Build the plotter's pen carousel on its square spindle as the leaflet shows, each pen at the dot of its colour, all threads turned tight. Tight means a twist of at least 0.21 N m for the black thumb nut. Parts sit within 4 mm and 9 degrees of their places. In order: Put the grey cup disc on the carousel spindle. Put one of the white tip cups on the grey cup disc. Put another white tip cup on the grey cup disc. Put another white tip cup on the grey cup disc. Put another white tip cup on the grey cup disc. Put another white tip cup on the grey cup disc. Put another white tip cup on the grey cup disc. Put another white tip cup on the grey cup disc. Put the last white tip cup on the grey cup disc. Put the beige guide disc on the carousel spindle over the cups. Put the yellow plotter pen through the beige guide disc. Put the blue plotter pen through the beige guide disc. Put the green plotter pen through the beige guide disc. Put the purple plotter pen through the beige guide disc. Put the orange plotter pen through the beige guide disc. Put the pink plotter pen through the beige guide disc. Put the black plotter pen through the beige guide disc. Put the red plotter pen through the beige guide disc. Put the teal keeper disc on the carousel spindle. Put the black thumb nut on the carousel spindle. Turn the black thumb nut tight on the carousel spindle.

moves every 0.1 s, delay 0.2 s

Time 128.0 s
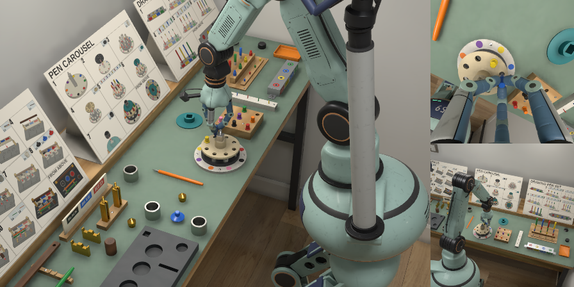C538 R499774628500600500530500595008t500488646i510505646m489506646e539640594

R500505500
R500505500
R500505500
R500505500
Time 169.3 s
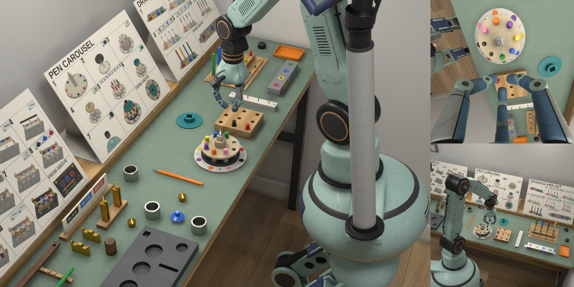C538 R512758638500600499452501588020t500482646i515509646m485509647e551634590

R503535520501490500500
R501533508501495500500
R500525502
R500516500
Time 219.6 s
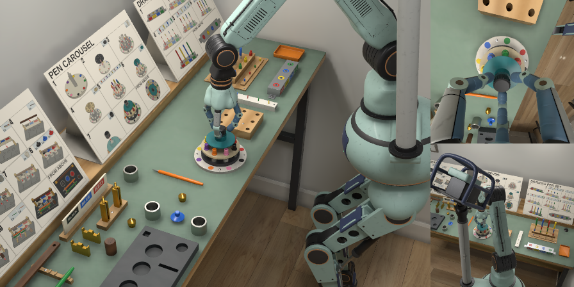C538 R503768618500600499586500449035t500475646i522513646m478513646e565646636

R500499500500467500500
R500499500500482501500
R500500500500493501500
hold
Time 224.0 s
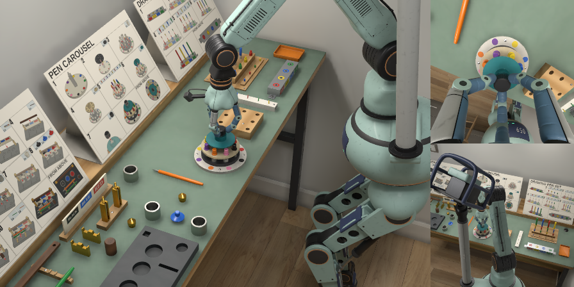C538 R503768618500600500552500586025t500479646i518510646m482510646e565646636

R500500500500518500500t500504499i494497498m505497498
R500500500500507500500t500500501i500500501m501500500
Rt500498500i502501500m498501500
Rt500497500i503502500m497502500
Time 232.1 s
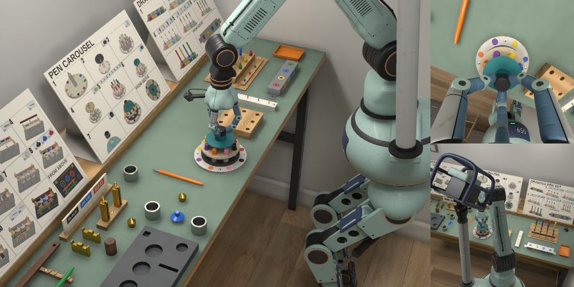C538 R503768618500600499560501580026t500479646i518511646m482510646e565646636

R500500500500518500500t500504499i495497498m505497498
Rt500499500i500499500m501500500
Rt500498500i502501500m498501500
Rt500498500m498501500
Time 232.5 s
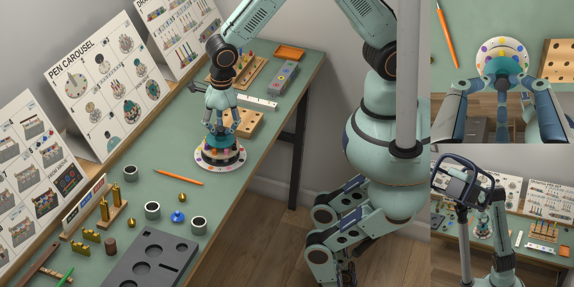C538 R503768618500600499582501557027t500478646i518511646m481511646e565646636

Ri501501500
Rt500499500
R500500500500496500500i502501500m499501500
R500500500500489500500t500499500
R500500500500475500500t500499500m498501500
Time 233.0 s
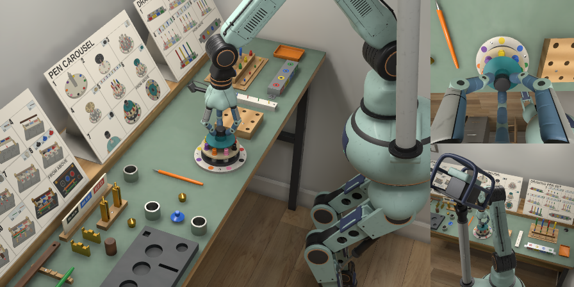C538 R503768618500600500582501558031t500476646i520512646m480512646e565646636

R500500500500459500500t500499500
R500500500500449500500
R500500500500446500500i501500500
R500500500500444500500
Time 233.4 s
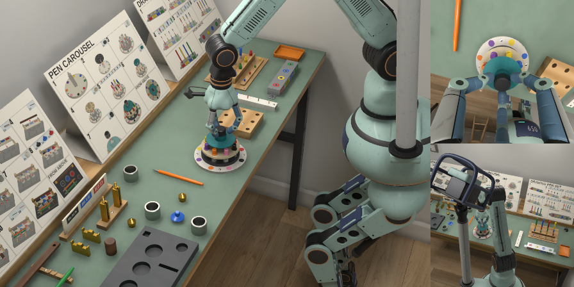C538 R503768618500600499548501588035t500475646i522513646m478513646e565646636

R500500500500445500500
R500500500500445500500
R500500500500445501500
R500500500500445501500
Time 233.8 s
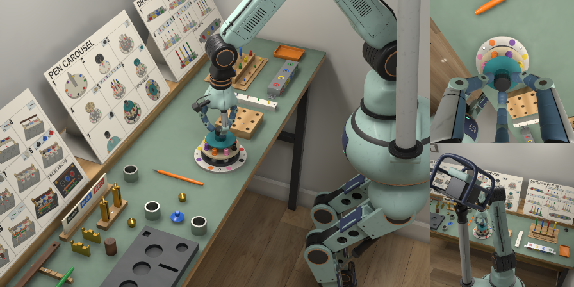C538 R503768618500600499467501594035t500475646i522513646m478513646e565646636

R500500500500446500500
R500500500501445500500
R500500500501445500500
R500500500500445500500
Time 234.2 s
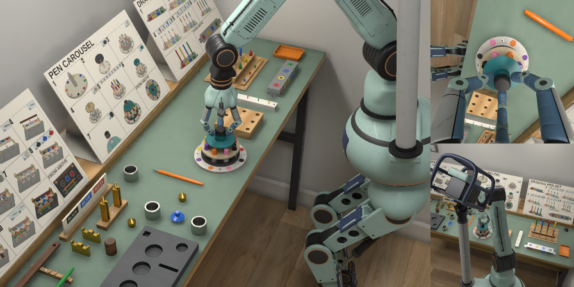C538 R503768618500600499408500540035t500475646i523513646m478513646e565646636

R500500500500446500500
R500500500500445500500
R500500500500445500500
R500500500500446500500
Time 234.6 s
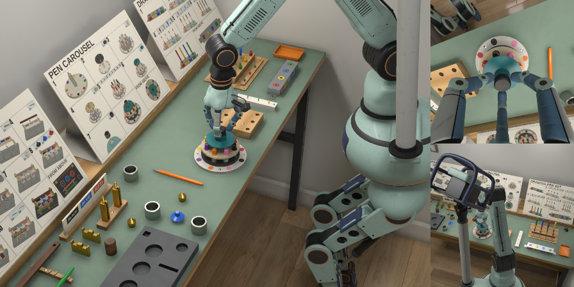C538 R503768618500600500409500459035t500475646i523513646m478513646e565646636

R500500500500445500500
R500500500501445500500
R500500500501446501500
R500500499500445501500
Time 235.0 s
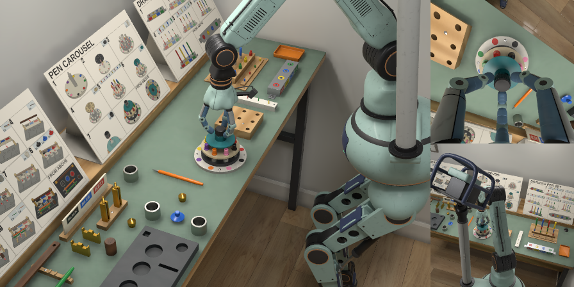C538 R503768618500600500478500402035t500475646i523513646m478513646e565646636

R500500500500444500500
R500500500500445500500
R500500500500446500500
R500500500500446500500
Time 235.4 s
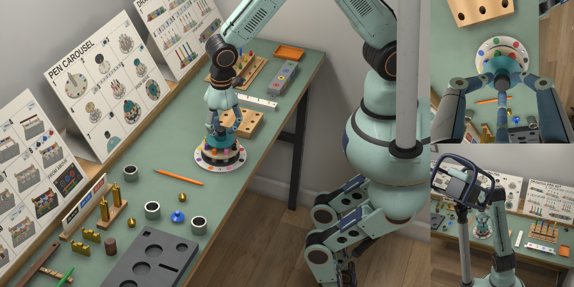C538 R503768618500600499558499419035t500475646i523513646m478513646e565646636

R500500500501445500500
R500500500500454501500
R500500500500468501500
R500500500500482500500
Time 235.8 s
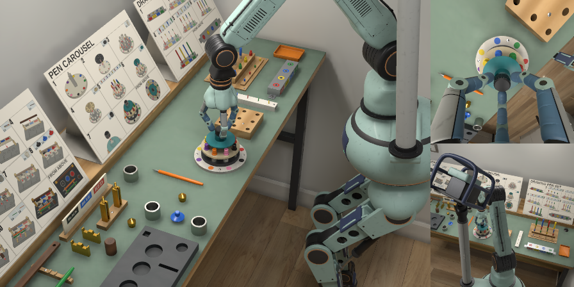C538 R503768618500600500597500475035t500475646i523513646m478513646e565646636

R500500500500493500500
hold
hold
Rt500504500i496498500m504498500
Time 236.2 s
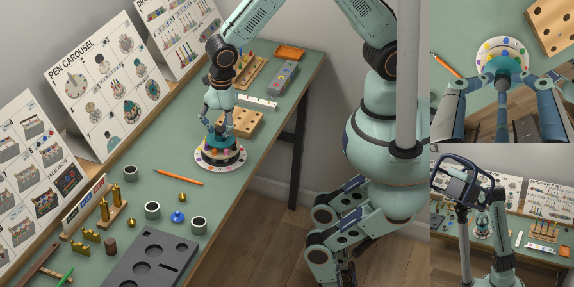C538 R503768618500600499600500498035t500475646i523513646m478513646e565646636

hold
hold
Rt500499500i496498500m504498500
Rt500501500i499499500m501499500
Rt500504499i495497498m505497498
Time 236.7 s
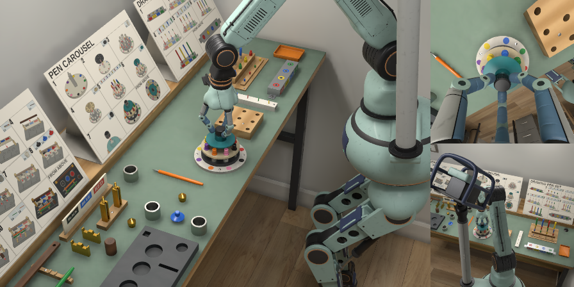C538 R503768618500600499600500498029t500477646i519511647m481511647e565646636

Rt500508497i491495495m509495495
Rt500508497i489494495m511494495
R500500500500501500500
R500500500500508500500
R500500500500517500500
R500500500500533500500
R500499500500547500500
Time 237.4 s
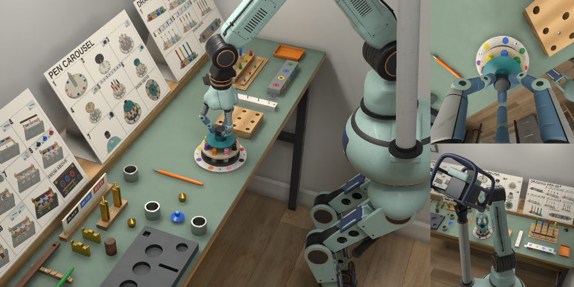C538 R503768618500600499600500493026t500479646i518510646m482510646e565646636

R500499500500554499500
R500500500499555499500
R500500500500554500500
R501499500500554500500i489497495m508494496
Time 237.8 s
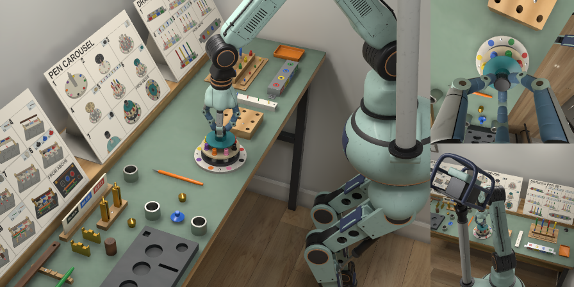C538 R503768618500600500569500428026t500479646i519509646m483511646e565646636

R501500500500554500500
R500500500500555500500
R500499500499556500500
R500499500499555500500
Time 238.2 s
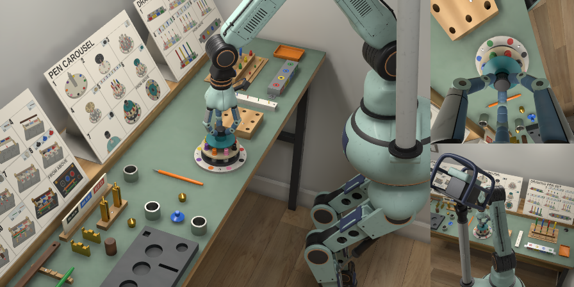C538 R503768618500600500494500400026t500479646i518510646m482511646e565646636

R500499500500555499500
R500499500500555499500
R500499500500555500500
R501499500499555500500
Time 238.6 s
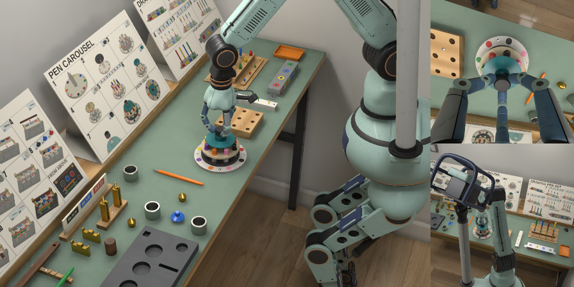C538 R503768618500600500429500429026t500479646i518510646m482511646e565646636

R501499500499555500500
R500499500500555500500
R500499500500555500500
R500499500500554500500
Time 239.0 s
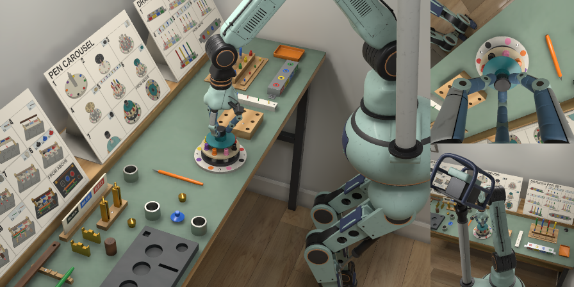C538 R503768618500600499400500504026t500479646i518511646m482511646e565646636

R500499500500555500500
R500499500500555500500
R500499500500555500500
R500499500500555500500
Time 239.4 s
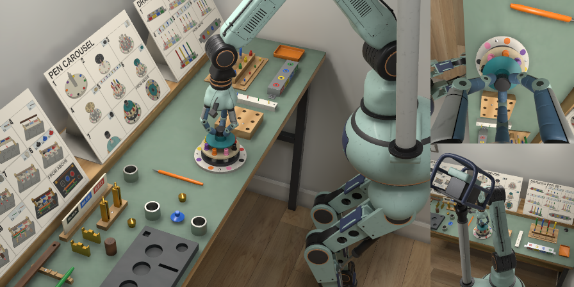C538 R503768618500600500444500583026t500479646i518511646m482511646e564646636

R500499500500555500500
R500499500500555500500
R500499500500555501500
R500499500500552501500
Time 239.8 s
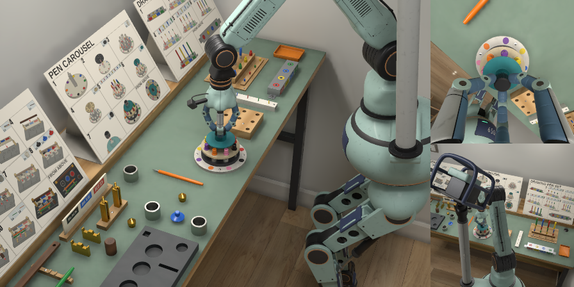C538 R503768618501600500523500597026t500479646i518511646m482511646e564646636

R500499500500539500500
R500500500500524500500t500505498i492497497m507495497
R500500500500512500500t500502499i497499499m502498499
Rt500499500i501501500m499501500
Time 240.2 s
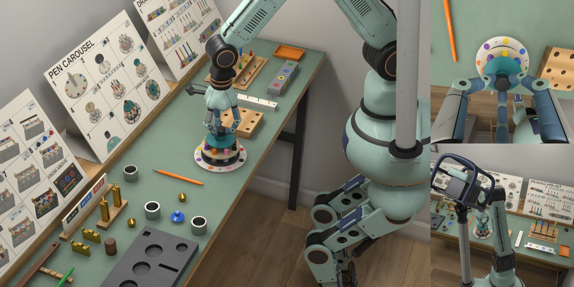C538 R503768618500600500578500562026t500479646i518511646m482511646e565646636

Rt500497500i503502500m497502500
Rt500497500
hold
R501500500500499500500m498500500
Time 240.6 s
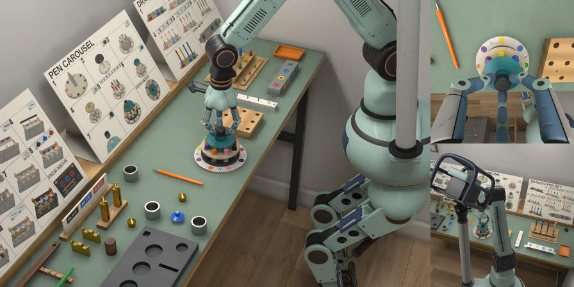C538 R503768618500600500582500557030t500478646i520511646m481512646e565646636

R501500500500492500500t500499500
R500500500500483500500i501500500m499500500
R500500500500467500500
R500500500500453500500
